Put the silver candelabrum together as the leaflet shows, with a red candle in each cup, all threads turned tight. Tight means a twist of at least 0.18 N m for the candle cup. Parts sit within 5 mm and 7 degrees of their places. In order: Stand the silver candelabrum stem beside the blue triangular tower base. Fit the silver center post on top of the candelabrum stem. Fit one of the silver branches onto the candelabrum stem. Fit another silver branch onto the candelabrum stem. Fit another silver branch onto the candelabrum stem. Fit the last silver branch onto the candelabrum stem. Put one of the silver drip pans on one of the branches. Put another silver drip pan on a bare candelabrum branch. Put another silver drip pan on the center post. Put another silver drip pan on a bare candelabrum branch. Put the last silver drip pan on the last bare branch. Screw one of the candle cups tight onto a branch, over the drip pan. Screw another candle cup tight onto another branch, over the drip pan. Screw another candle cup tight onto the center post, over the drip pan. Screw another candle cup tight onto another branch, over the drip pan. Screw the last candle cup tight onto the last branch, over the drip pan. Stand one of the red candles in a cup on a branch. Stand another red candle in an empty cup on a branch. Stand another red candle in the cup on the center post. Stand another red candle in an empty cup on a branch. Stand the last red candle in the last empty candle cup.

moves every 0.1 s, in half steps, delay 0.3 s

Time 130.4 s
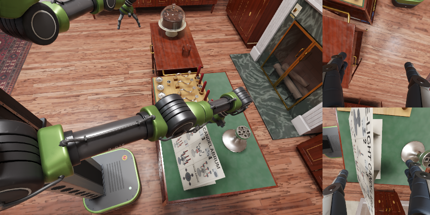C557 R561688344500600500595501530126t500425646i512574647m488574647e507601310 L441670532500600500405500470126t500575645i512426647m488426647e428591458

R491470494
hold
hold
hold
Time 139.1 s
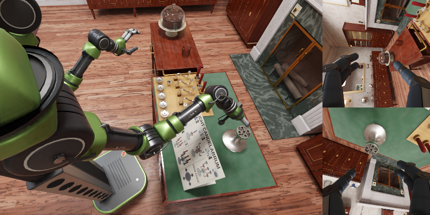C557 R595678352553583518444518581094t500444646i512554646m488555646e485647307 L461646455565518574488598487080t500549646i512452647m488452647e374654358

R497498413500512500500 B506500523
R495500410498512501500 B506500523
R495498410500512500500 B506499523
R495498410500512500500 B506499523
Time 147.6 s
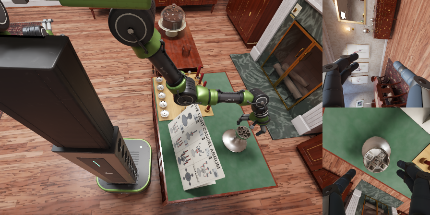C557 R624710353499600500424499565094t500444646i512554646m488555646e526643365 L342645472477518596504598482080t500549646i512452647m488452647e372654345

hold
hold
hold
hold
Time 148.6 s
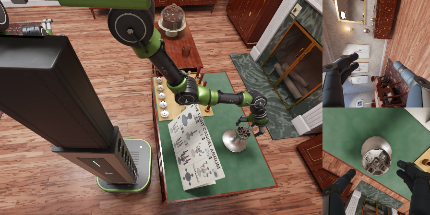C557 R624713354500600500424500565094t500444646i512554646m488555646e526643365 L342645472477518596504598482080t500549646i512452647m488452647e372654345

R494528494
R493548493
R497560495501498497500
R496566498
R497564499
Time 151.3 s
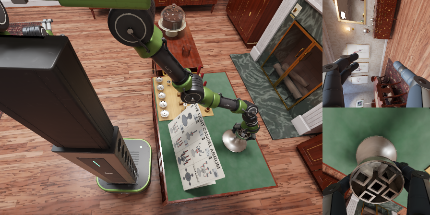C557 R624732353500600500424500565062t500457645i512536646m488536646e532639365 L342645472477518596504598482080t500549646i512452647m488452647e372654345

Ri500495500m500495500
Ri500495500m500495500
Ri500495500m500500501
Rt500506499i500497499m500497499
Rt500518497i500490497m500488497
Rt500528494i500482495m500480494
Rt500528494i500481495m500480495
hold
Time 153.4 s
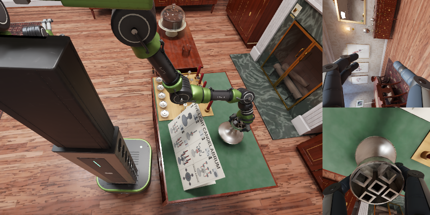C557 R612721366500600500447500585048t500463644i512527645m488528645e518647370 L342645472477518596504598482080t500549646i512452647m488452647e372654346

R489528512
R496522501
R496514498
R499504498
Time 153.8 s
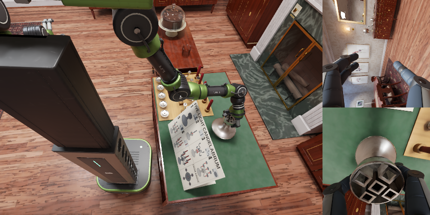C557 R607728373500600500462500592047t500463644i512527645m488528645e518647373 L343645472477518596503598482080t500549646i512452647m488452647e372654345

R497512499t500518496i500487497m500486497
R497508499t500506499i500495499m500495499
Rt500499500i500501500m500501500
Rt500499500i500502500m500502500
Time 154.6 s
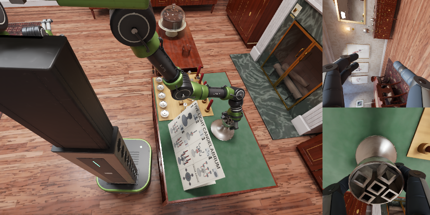C557 R607732372501600501462500593055t500459644i512530645m488531645e521645373 L342645472477518596504598483080t500549646i512452647m488452647e372654345

Rt500481500i500521501
Rt500493500i500511500
Rt500503500i500502500
hold
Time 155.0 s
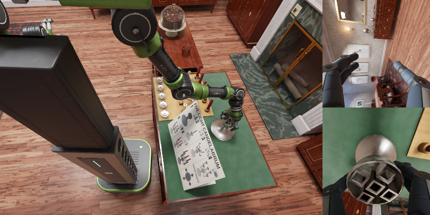C557 R607732373500600500462500592094t500441645i512553647m488551647e521645374 L342645472477518596504598482080t500549646i512452647m488452647e372654345

Rm500501500
hold
hold
hold
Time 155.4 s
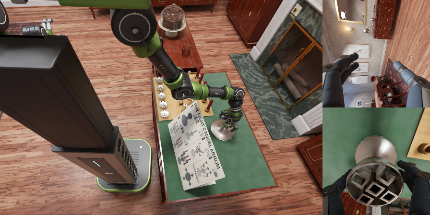C557 R607733373500600500462500592094t500443645i512555647m488554646e521645374 L342645472477518596504598482080t500549646i512452647m488452647e372654345

R497474499
R497448499
R496416501
R489400502499496503500
R473412513496486508500
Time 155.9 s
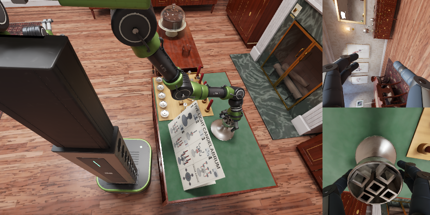C557 R607729373500600500462500593094t500444645i512555647m488555646e520646373 L342645472477518596504598482080t500549646i512452647m488452647e372654345

R451440528491472516500t500506500i500496500m500495500
R427466546485456524500t500513500i500488500m500488500
R407480559479442531500t500513500i500488500m500488500
R394490568474434534500t500513500i500488500m500488500
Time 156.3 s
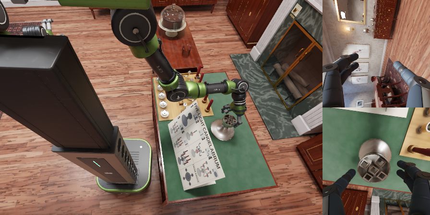C557 R603716375497600498456500590092t500445645i512554647m488554646e514649373 L342645472477518596504598483080t500549646i512452647m488452647e372654345

R385494572469430533500t500513500i500488500m500488500
R381500574467428529500t500512500i500488500m500488500
R379502574463428527500t500511500i500488500m500488500
R379506574461428524500t500503500i500498500m500498500
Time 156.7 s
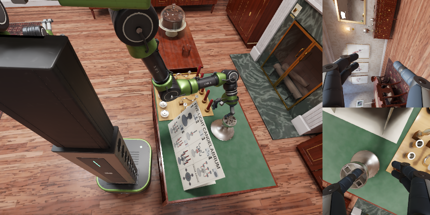C557 R587713385483597481428501569061t500462645i512539647m488539647e504652376 L342645472477518596504598482080t500549646i512452647m488452647e372654345

R379512574458428521500t500512497i500491498m500491498
R380518573457428514500t500501500i500498500m500498500
R382524569456428510500t500511497i500490498m500491498
R384534568455428504500t500498502i500499501m500499501
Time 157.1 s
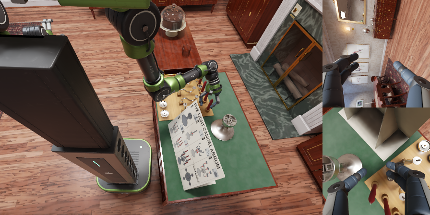C557 R567714397484586452406501533041t500472645i512530646m488529646e492654377 L342645472477518596504598482080t500549646i512452647m488452647e372654345

R388546563455430501500t500505499i500496499m500496499
R396562557458430494500t500495502i500502501m500502501
R405574549461434492500
R425576531467442491500
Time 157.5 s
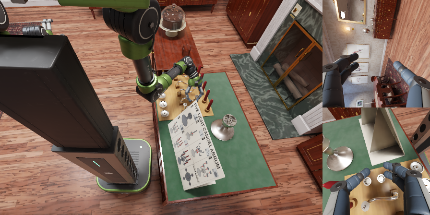C557 R549719408507570429400501491031t500477644i512524646m488524646e484655376 L342646472477518596504598482080t500549646i512452647m488452647e372654345

R447572514474454491500
R476558492484472494500
R496542479493486497500
R504524478
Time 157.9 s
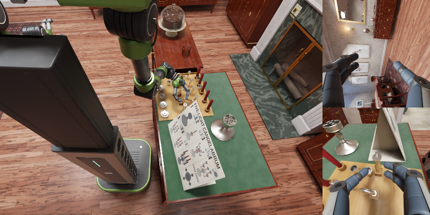C557 R536730415536553423409501458035t500473646i512525646m488525646e481655379 L342646472477518596504598482080t500549646i512452647m488452647e372654345

R504512485500498500500
hold
R501500497
hold
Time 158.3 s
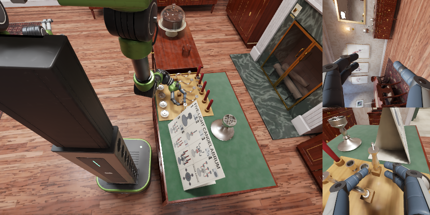C557 R536736412542550424412500452035t500473646i512525646m488525646e481655380 L342645472477518596504598482080t500549646i512452647m488452647e372654345

hold
hold
hold
R502500496
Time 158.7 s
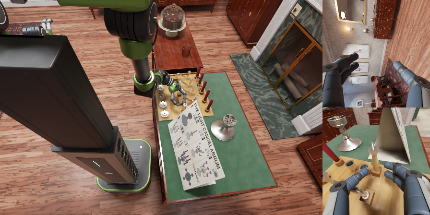C557 R536736412542549424412500452035t500473646i512525646m488525646e481655380 L342646472477518596504598482080t500549646i512452647m488452647e372654345

hold
hold
hold
R508504490501500502500
R514508481
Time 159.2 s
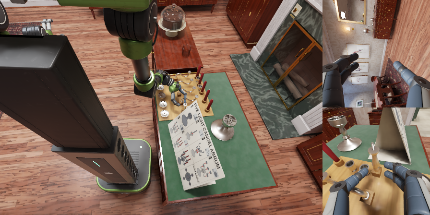C557 R536736412542549424412500452035t500473646i512525646m488525646e481655380 L342645472477518596504598482080t500549646i512452647m488452647e372654345

R519514471
R519516468
R516516470
R512514475t500504500i500496500m500496500
R508510483t500505500i500495500
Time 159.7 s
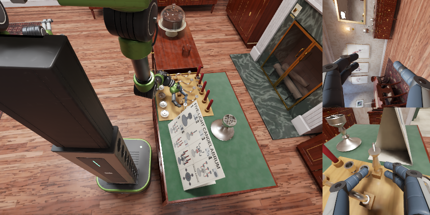C557 R538737409542550424412500452035t500473646i512525646m488525646e481655378 L342646472477518596504598482080t500549646i512452647m488452647e372654345

R505506489t500505500m500496500
R502502492t500505500i500495500m500496500
R501500494t500505500i500495500m500496500
Rt500505500i500495500m500496500
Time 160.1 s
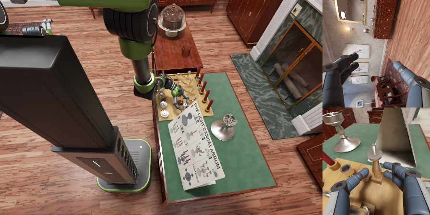C557 R540740405542550424412500452028t500477646i512522646m488522646e481655377 L342646472477518596504598482080t500549646i512452647m488452647e372654345

Rt500505500i500495500m500496500
Rt500500499i500499500m500496500
Rt500499499i500500499m500495500
Rt500508497i500495498m500496498
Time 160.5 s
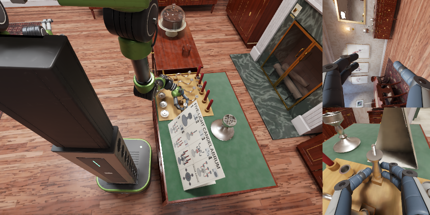C557 R541740405542550424412500452019t500482646i512517647m488518646e481655377 L342646472477518596504598482080t500549646i512452647m488452647e372654345

Rt500515495i500490497m500493497
Rm500493497
Ri500490497m500492497
hold
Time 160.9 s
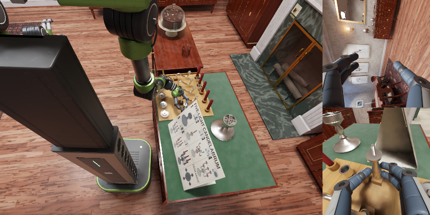C557 R541740405542550424412500452017t500483645i512516646m488516646e481655377 L342646472477518596504598482080t500549646i512452647m488452647e372654345

Rm500491497
R499488498i500489496
R499470498
R502442499t500513495m500490496
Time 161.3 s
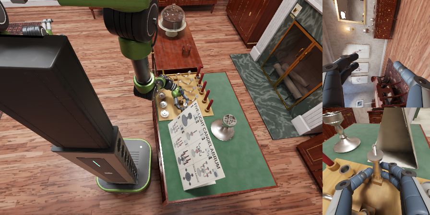C557 R541740405542550424412500452016t500484645i512516647m488516646e481655377 L342646472477518596504598482080t500549646i512452647m488452647e372654345

R506416498500502500500i500488496
R530404502500506500500t500514495m500489496
R566410509500512500500t500516494i500487495m500488496
R602424509500518500500t500516493i500486495m500488495
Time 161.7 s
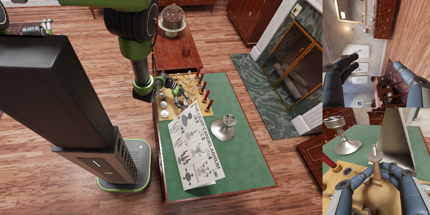C557 R541733405541550424412500452015t500484645i512516646m488516646e480656371 L342645472477518596504598482080t500549646i512452647m488452647e372654345

R624438499500522500500m500487495
R633444479500526500500
R632448460499526498500
R627448442499526498500
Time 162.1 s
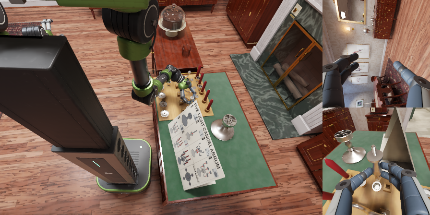C557 R554719406534551421408499460015t500484645i512516646m488516646e482656374 L342646472477518596504598482080t500549646i512452647m488452647e372654345

R621448429499524498500
R616446422500524500500
R614448419500524500500
R611450418500524500500
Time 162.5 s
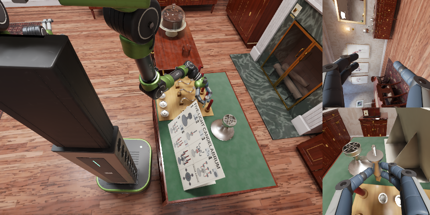C557 R575711398522551416403499475015t500485645i512516646m488516646e491654380 L342645472477518596504598482080t500549646i512452647m488452647e372654345

R607456419499524498500
R600462423499522498500
R588472430500520500500
R569488445500514500500
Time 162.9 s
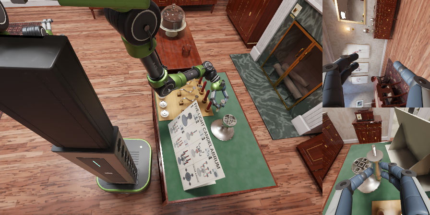C557 R594703385509551414401499489015t500485645i512516646m488516646e503651383 L342645472477518596504598482080t500549646i512452647m488452647e372654345

R545510463502510499500
R523518480
R508514490
hold
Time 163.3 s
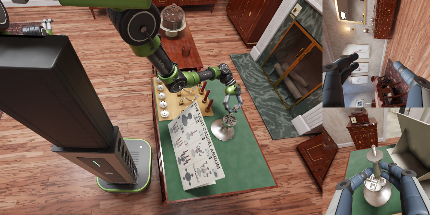C557 R606701376501550414400499499015t500485645i512516646m488516646e516646385 L342645472477518596504598482080t500549646i512452647m488452647e372654345

hold
hold
hold
R499498498
hold
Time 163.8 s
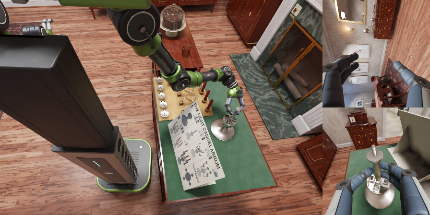C557 R608703375500551414400499499015t500485645i512516646m488516646e518645386 L342645472477518596504598482080t500549646i512452647m488452647e372654345

R498500497502498499500
R497504495
R497506492501496497500
R497508492501496497500
Rt500515494
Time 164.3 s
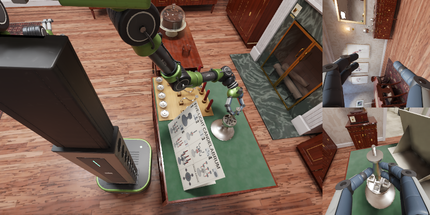C557 R608704375501551414400500499015t500485645i512516646m488516646e517645385 L342645472477518596504598482080t500549646i512452647m488452647e372654345

R498506497
R498506497502500499500
R499508498
R499510498
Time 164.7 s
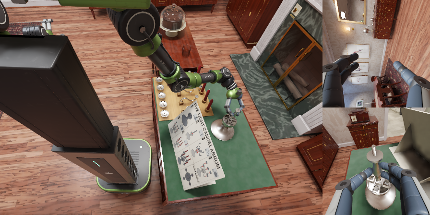C557 R608705374503551414400501497015t500484645i512516646m488516646e517645385 L342645472477518596504598482080t500549646i512452647m488452647e372654345

R499508498
R496506498
R496502498
hold
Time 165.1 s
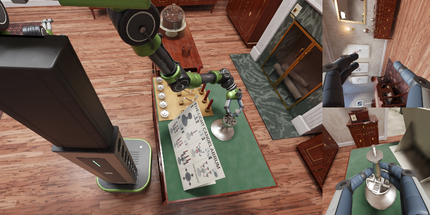C557 R608707374503552414400501497015t500484645i512516646m488516646e517645385 L342645472477518596504598482080t500549646i512452647m488452647e372654345

hold
hold
hold
R496496498
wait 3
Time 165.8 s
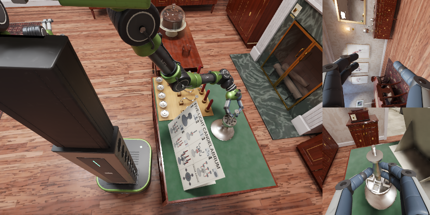C557 R608708374503552415400501497015t500484645i512516646m488516646e517645385 L342645472477518596504598482080t500549646i512452647m488452647e372654345

R496504498
R496510498
R496516498
R499518498
R499516498
